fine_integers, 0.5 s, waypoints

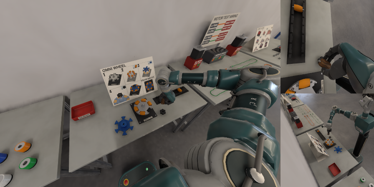R 398 -347 121, 17 26 -95, -53 -79 -31, 21, tips 14 28 124, 24 64 126, 6 64 125, -10 42 57, -22 42 51. Base. Head -26 49. Camera 123 -39 649, 59 -28 -76, -43 -90 0
39810,-34668,12125,-27150,8261,-1270,2142,1449,2751,12394,2403,6378,12569,610,6408,12457,-977,4170,5692,-2188,4184,5142,0,0,0,-4467,8597

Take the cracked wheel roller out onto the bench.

39284,-42939,6587,-30607,2125,-121,646,1698,4413,11940,2282,5568,12338,570,5769,12231,-1076,4290,5575,-2169,4225,5101,5,1,4,-4464,8596
